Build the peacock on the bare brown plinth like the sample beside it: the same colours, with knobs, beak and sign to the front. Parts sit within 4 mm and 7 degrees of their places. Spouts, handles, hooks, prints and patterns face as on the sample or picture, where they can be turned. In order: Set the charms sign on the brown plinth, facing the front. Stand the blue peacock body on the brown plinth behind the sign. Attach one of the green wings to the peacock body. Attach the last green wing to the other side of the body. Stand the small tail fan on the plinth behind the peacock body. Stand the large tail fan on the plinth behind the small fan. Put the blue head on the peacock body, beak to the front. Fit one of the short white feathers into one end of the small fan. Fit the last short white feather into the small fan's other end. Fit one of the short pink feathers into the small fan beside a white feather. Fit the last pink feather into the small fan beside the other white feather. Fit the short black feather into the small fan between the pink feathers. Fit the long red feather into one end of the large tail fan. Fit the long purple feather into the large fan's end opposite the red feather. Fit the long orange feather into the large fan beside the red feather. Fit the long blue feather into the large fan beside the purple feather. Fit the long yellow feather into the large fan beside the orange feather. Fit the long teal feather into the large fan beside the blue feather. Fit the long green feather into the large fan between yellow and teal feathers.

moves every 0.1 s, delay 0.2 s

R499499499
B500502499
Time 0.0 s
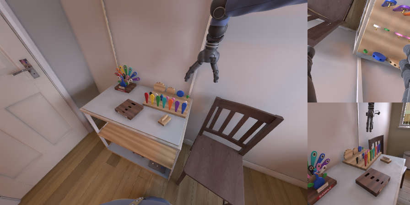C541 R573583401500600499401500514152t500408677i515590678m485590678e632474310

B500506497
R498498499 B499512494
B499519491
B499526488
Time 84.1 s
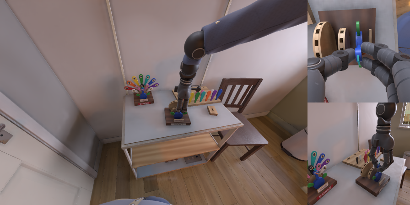C541 R538613365500600502491502400008t500484676i515513677m485514677e623474318

R499497499t500499500e500498498
R499491499i500502500
R499483499t500499500i500502500m500502500
R500473500500501500500t500498501i500502501
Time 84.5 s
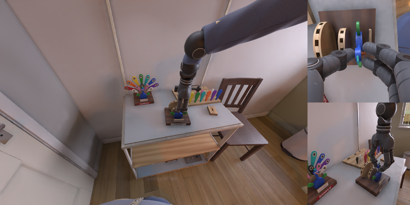C541 R538613365500600502491502400013t500482676i515517677m485517677e622473317

R502467501500505499500i500502501
R512469511500512499500m500501501e504488486
R524477521501519498500i500499500m500501501e505493489
R534486530501527497500t500504499i500497499m500498500e506501496
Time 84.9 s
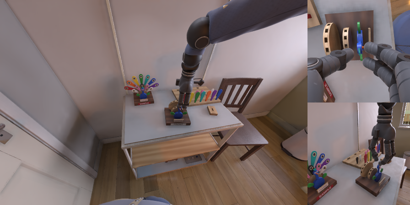C541 R540601367501600503483503402017t500480677i515519678m485519678e624467311

R539493535502534496500t500501500i500499500m500499500e504506502
R540497537503538495500m500498500e501508507
R540499536504541495500m500499500e499509510
R539500535505543494500e498510513
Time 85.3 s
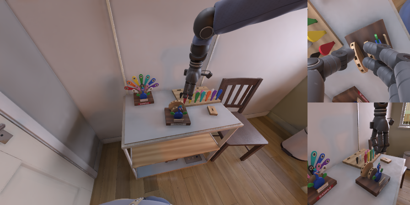C541 R554597379506600503447505415014t500482676i515517678m485518678e625468309

R538502534507544494500e497512515
R537504533508545494500e496514516
R536504533509544494500e496514516
R536506532510544494500e495516518
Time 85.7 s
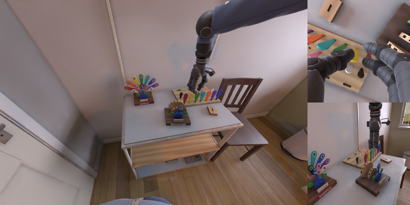C541 R570598394515599503409515462014t500481677i515518678m485518678e625472313

R536506532511544494500e495517518
R536507532512544494500e495519519
R537508533513543494500e495520520
R538511534514542495500e495523522
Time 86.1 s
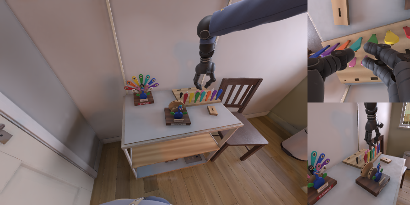C541 R586601408524597503406523526014t500481677i515518678m485518678e624477319

R538513534514541495500e495525522
R537515532514537495500e495527522
R535517530513532495500e496527520
R530518525511526496500
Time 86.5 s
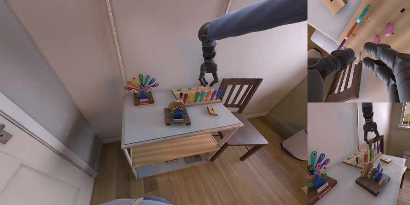C541 R602606422533595503440518577014t500481677i515518678m485518678e622485327

R525518519510521496500
R519518513508515497500
R514516508506510498500
R509512505504507499500
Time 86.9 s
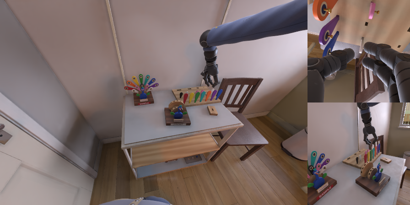C541 R615614432538592503472508596014t500481677i515518678m485518678e621495333

R504508502502504499500
R501504500501502499500
hold
hold
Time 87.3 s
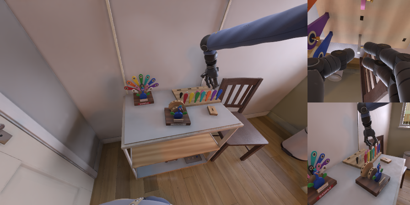C541 R619619434540592503481505598014t500481677i515518678m485518678e622500336

hold
R501505500
R503511501
R505515501e501512505
R506514500e501510504
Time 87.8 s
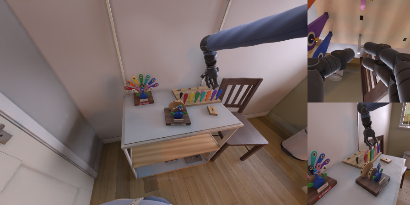C541 R619620434540592504481504598014t500481677i515518678m485518678e622501336

R505512499
R503508499t500504500i500496500m500496500
R501503499502500501500t500505500i500495500m500495500
R499499499504500501500t500505500i500495500m500495500
